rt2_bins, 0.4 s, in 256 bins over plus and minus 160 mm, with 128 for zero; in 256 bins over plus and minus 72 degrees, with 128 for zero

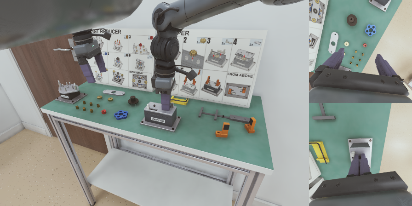R 458 1 78, 1 0 -100, -99 -15 -1, 7. L 458 291 169, 4 -13 -99, -97 -24 -1, 94. Base. Camera -35 -183 415, 77 36 -52, 39 -92 -5

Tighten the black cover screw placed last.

0 128 128 128 128 128 82 254 128 128 128 128 128 128 0 128 128 128
